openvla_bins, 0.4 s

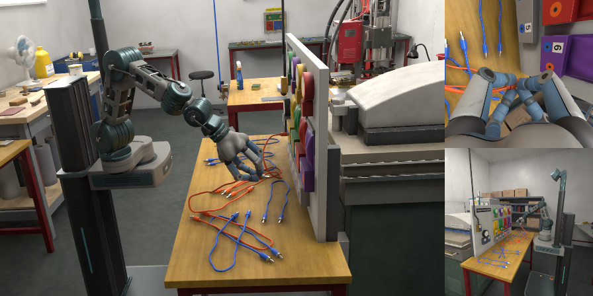R 109 77 1244, 69 70 20, 41 -15 -90, 8, tips 0 -19 155, 8 0 150, 0 8 150, -18 0 155. Base. Camera 1522, -7 -93 -36

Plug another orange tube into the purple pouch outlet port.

182 131 118 121 119 113 0 128 128 128 128 128 128 128 128 128 128 127 128 128 128 128
